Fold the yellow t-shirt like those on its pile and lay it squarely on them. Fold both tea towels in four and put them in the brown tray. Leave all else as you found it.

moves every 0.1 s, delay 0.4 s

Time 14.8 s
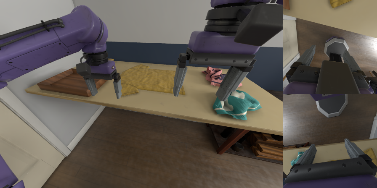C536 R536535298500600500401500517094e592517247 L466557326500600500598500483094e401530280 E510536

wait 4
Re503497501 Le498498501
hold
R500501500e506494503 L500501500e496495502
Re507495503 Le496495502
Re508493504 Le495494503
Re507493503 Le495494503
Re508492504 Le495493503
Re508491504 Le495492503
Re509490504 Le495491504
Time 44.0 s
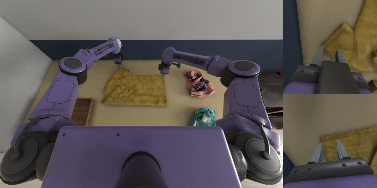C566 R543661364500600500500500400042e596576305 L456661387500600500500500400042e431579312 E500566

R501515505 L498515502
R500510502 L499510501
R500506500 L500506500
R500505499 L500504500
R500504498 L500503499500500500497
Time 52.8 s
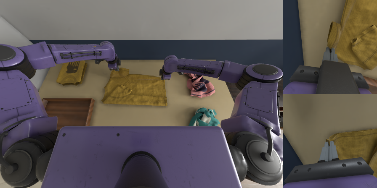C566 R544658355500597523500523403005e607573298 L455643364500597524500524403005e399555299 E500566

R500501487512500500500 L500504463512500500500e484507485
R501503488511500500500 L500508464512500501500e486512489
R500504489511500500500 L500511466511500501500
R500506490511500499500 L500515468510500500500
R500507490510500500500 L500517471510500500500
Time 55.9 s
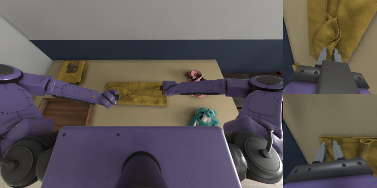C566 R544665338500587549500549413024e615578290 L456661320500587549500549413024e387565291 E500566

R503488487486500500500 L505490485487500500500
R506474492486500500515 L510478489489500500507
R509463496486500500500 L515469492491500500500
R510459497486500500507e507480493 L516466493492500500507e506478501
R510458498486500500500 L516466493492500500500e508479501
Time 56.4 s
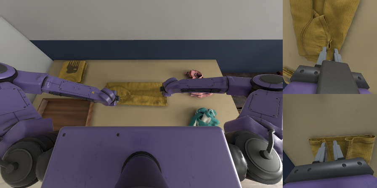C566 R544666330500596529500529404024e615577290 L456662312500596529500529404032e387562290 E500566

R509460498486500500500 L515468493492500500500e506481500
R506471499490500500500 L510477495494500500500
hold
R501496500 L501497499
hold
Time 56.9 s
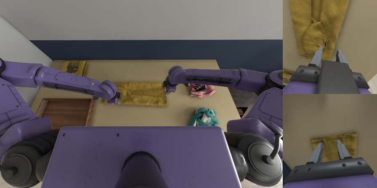C566 R547650327500600507500507400046e618567288 L462649308500599514500514401046e390551291 E500566

hold
Le496508499
Le490520497
L501500500e484532495
Le485538494
Le486538493
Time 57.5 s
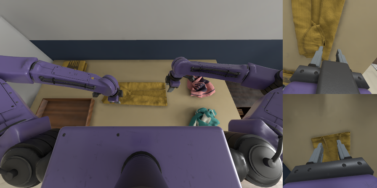C566 R549645327500600500500500400046e619566287 L464645307500599510500510401046e391549291 E500566

Le488537492
Le490534492
Le492533491
Le494533491
Le495533490
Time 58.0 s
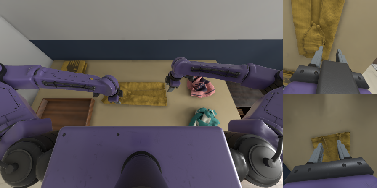C566 R549645327500600500500500400046e619566287 L464645307500599510500510401046e386561289 E500566

R500501503500495500500 L508501499499496500500
R499501508500489500500 L521502499499489499500
R499502513500482500500 L533502499498482499500
R499503516500479500500 L539502499498479499500
R499503517500479500500 L540502499498478499500e539501533
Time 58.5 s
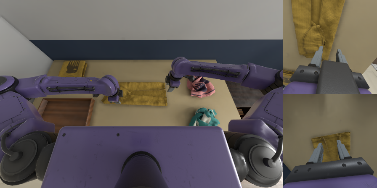C566 R549645327500600500500500400046e618566288 L464645307500599510500510401046e383578285 E500566

R498502516500479500500 L539502499498479499500e539503529
R497501515500479500500 L538502499498479499500e539502526
R497501515500478500500 L539501498498479499500e538503523
R498502516500479500500 L540501498498478499500
R499502516500479500500 L540501499498478498500
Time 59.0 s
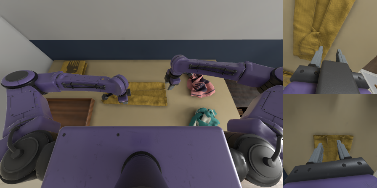C566 R548646332500600500523500403046e616566290 L476646306499600507523507403046e394578296 E500566

R498502516500479500500 L539502499498479498500
R497502516501479501500e494507506 L539502499498479498500e537499513
R497502516501479501500e494508506 L539502498498479499500e538502511
R498502516501479500500e494508505 L539502499498479499500e538502509
R499504512500479500500 L538504499499479499500e537501507
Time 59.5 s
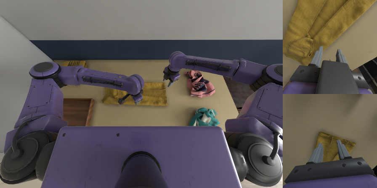C566 R547647339500600499553499415046e613568293 L493647306498600504553504415046e411579306 E500566

R499507507500480501500 L536507501500480500500e537502505
R498510502501481502500 L533510502501481501500e537503503
R498511500501481502500 L532511502501482502500e538505501
R499512499501482502500 L532512502501482502500
R499512499501482502500 L532512502501482502500
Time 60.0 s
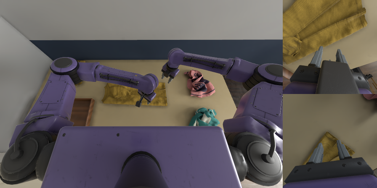C566 R546648346500600500577500436046e610571296 L510648306499600500577501436046e428579311 E500566

R499512500501482503500 L532512502501481501500
R498512500501481503500 L532511502501482501500e537506494
R498512499501481502500 L532511502501482501500e536506493
R498511499501481502500 L533511502501482502500e534510490
R498512499501482502500 L532512502501481502500e535512488
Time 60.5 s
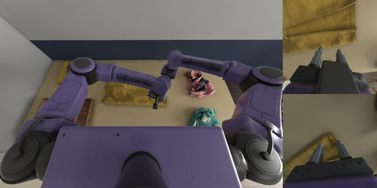C566 R546653346497600500592502460046e610574296 L524653307496600500592504460046e444580312 E500566

R499511500501482503500 L532511502501481502500e534511486
R499510499501486502500 L525509502501485501500e528508488
L515505501
R499501500500497500500
R499500500
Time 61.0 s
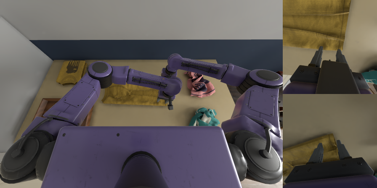C566 R545657346494600500599506487046e610577295 L538657308493600500599507487046e461583309 E500566

hold
L500500500501500500497
R501505499 L501505500500500500497
R501511499500500500496 L501512500
R501518499 L501518500
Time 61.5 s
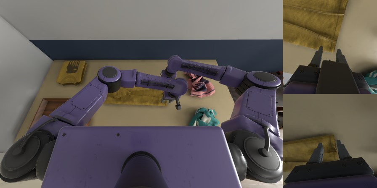C566 R545660346492600500600508500046e610579295 L545660308492600500600508500046e468585305 E500566

R501521500 L501521500
R501519500 L501518500
R501514499 L500514500e501511496
R500509499e499507499 L500509500
R500507500 L500507500
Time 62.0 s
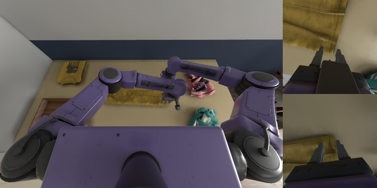C566 R545663346492600500600508500042e610580295 L545663308492600499600508500043e468586305 E500566

R499506500 L499505500
R498504500500500500495 L498504500501500500493
R497503500 L496504500
R496503500500500500494 L495504500500500500494
R495503500 L494504500
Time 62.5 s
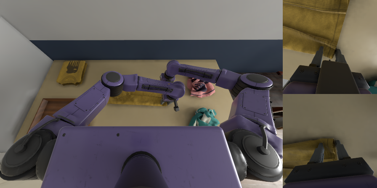C566 R545669346492600500600508500042e609583295 L545669308492600499600508500043e469590303 E500566

R495503500500500500494 L495504501499500500494
R495503500 L495504501
R496503500500500499494 L495504501500500500495
R496503500 L494504501
R497503501499500499494 L495504501500500500494
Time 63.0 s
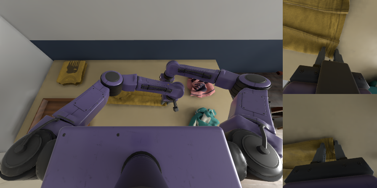C566 R544669346492600500600508500030e608584296 L544669309492600500600508500030e468590304 E500566

R496504500 L494504501
R495504501499500500487 L494504501499500500493
L494504501499500500493
R497504500
hold
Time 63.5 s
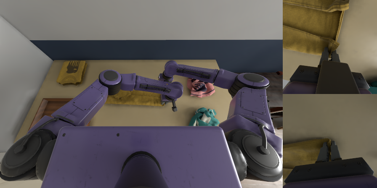C566 R542669346492600501600508500013e607584297 L542669309492600501600508500013e467590305 E500566

hold
hold
hold
hold
hold
hold
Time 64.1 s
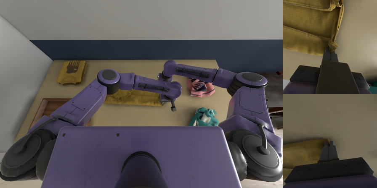C566 R541669346492600500600508500005e606584298 L541669309492600500600508500006e465589306 E500566

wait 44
R499491500 L497492500500500500500
R497478500 L496479500e493489506
R495468501500500499500 L494468501500500499490e488483509
R492464500 L492464500e486482509
R489464499500500498500e497486505 L489465500500500499500e483481509
R486465499500500498500e495486506 L487466499500500498500
R483467501500500497500e490487509 L484467500
R481467501500500497500 L481467501499500497500
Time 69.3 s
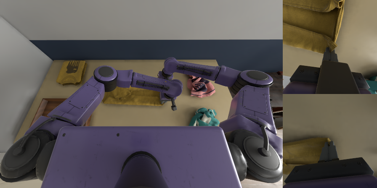C566 R539660346493600500600507500004e607579297 L539660308493600500600507500005e462584308 E500566

R478468501500500496500 L478468501499500497500
R476469500500500496500 L475470500499500496500
R473471500500500495500 L473471500500500496500e463485505
R471472500500500495500 L471472500500500496500e461489503
R468474500500500495500 L469474501500500495500
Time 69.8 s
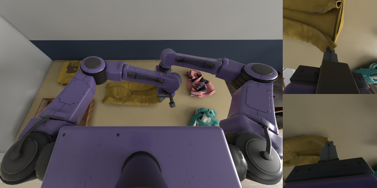C566 R532646346497600500600503500004e603573301 L532646308497600500600503500005e451576312 E500566

R466475501500500495500 L467476501499500495500
R464478500500500494500 L465478500499500495500
R463479500500500494500e458486513 L463479500500500495500e451495493
R462482500500500493500e456489511 L461482500500500494500
R461483500500500494500 L460484501500500494500
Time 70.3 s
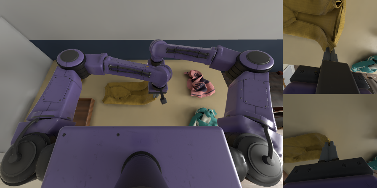C566 R520634346504600500600496500004e591565308 L520634309505600500600495500005e434570313 E500566

R459485501500500493500 L460486501499500493500
R459487501500500493500 L459488501499500493500e446502476
R458491500500500493500 L458491500500500493500e446506471
R460493500501500494500 L460493500500500494500e452508470
R471496500501500496500 L472496500500500496500
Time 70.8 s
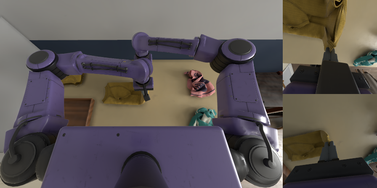C566 R505626346513599500599487500004e576560312 L505626309513599500599487500005e416569309 E500566

hold
hold
R503500500500500500500
hold
hold
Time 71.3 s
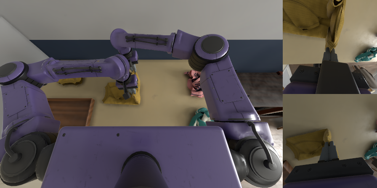C566 R489622346522598500598478500004e555557312 L490622309522598500598478500005e396570298 E500566

hold
R499500500
hold
hold
hold
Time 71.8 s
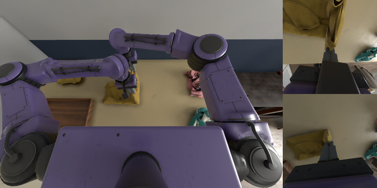C566 R489622346522598500598478500004e553557312 L489622309521598500598479500005e394570297 E500566

hold
R500500500
R501500500 B500500501
R502500500 L501500500 B500500503
R503500500 L502500500 B500500505
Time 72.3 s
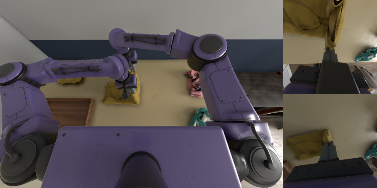C566 R489622346522598500598478500004e553557312 L489622309521598500598479500005e394570297 E500566

L502500500500501499500 B500500507
R503500500500501499500 L502499500 B500500508
R505500501 L503499500500502499500 B500500509
R507500501500502500500 L505500501 B500500511
R509499501500502500500 L507500501500502500500 B500500512
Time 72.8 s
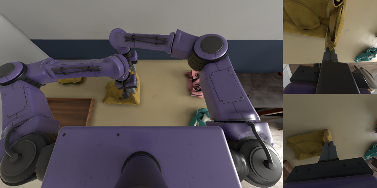C566 R489622346522598500598478500004e553557312 L489622309522598500598478500005e394570297 E500566

R510499500500503500500 L508500501500502500500 B500500513
R512500500500503500500 L508500500500503500500 B500500514
R513500500500503500500 L508500500500503500500 B500500516
R514500501499503500500 L509500500500503500500 B500500517
R515500501499503500500 L510500501500503500500 B500500518
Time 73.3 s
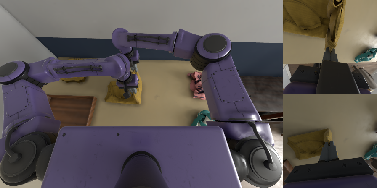C566 R492622347522598500598478498004e555556312 L491622309522598499598478498005e396571299 E500566

R516500501500504499500 L512500501500504500500 B500500519
R518500500500504499500e515501501 L513500501500504500500e511503508 B500500521
R519499500500505499500e518500500 L514499501500504499500e513504508 B500500522
R520500499500505500500 L514499500500505499500e513504507 B500500523
R521500499500505500500 L515500500500505499500e513502507 B500500523
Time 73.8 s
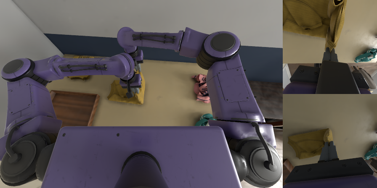C566 R498622347522598498597478493004e561555312 L495622310521598498597478493005e400570302 E500566

R522500499500505500500 L515500500500505500500e516500508 B500500524
R523500499500505500500 L516500499500505500500e517502508 B500500524
R524500498500505500500 L516500499500505500500 B500500525
R525500498500506499500 L517499499501506499500 B500500525
R525499497500506499500 L518500499501506499500 B500500526
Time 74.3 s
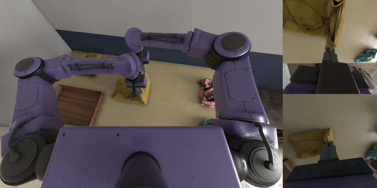C566 R506623347522598497597478486004e568555312 L501623310522598497597478487005e406572305 E500566

R525500497499506499500 L518500498500506500500 B500500526
R525499496499506500500 L518500498500506500500 B500500527
R526500496499506500500 L518500497500506500500e518504506 B500500527
R526500495500506500500 L519500497500506499500 B500500527
R527500495500506500500e524501492 L519500497500506499500 B500500527
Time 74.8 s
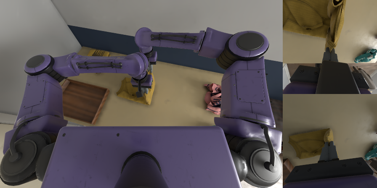C566 R516623346522598496595478478004e578554310 L508623310521598495595478478005e413572308 E500566

R526500494500506500500 L519499497500506500500 B500500527
R527500494500506500500 L518499496500506500500 B500500527
R527499493500506499500 L519499496500506500500 B500500526
R527499493500506499500 L518500495500506499500 B500500526
R525499492500506499500 L518500495500506499500e520502503 B500500526
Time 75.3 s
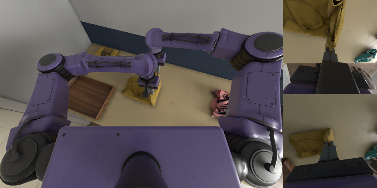C566 R528623344521598493593478470004e587552307 L516623309521598493593478470005e421573311 E500566

R525500492500506500500 L517500495500506500500e519505502 B500500525
R524500491499506500500e522501487 L517500495500506500500 B500500524
R525500491499506500500e521501487 L517499495500506500500 B500500524
R524501490499506499500 L517501494500506499500 B500500524
R522499491500506499500 L516499494500506499500 B500500522
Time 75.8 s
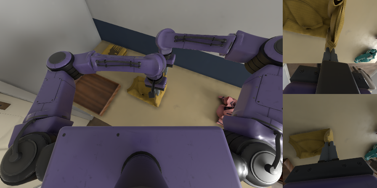C566 R539622341520598492590478461004e597551302 L524622307520598491590478461005e429572313 E500566

R521499491500506499500 L516500494500506499500 B500500521
R520500490500505500500 L515500494500505500500 B500500520
R520500491500505500500 L515500493500505500500 B500500520
R519500491500505500500 L513500494500504500500 B500500518
R518500491500505500500 L512500494500504500500 B500500517
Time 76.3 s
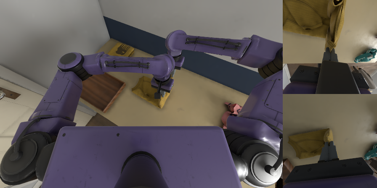C566 R549622337519598490586478453004e606551296 L531623305519598489586478453005e437574313 E500566

R517500491500504500500 L512500494500504500500 B500500516
R516500492500504499500 L511499494500505500500 B500500515
R515500492499504499500 L511499495500504499500 B500500513
R514500492499504499500e512506489 L510499495500504499500 B500500511
R512500493499503500500e512507489 L509500495500503499500 B500500510
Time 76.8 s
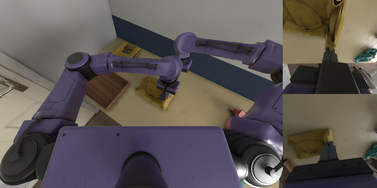C566 R557623333518598488582478447004e613552290 L537623302518598488582478448005e444574313 E500566

R511500494500503500500e510505490 L508500496500503500500 B500500509
R509500495 L506500496e507503499 B500500508
R508499495500502500500 L505500496500502500500e506503499 B500500506
R506499495500502500500 L505500497500502500500e505503499 B500500505
R506499496 L504500498e505502499
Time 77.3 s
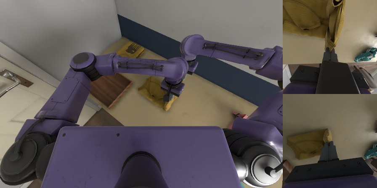C566 R564623330518598487579478443004e618553285 L542623300518598487579478443005e448574313 E500566

R505500497 L504500498500502500500
R504500497500501499500 L503500498
R503500498 L502500498
hold
hold
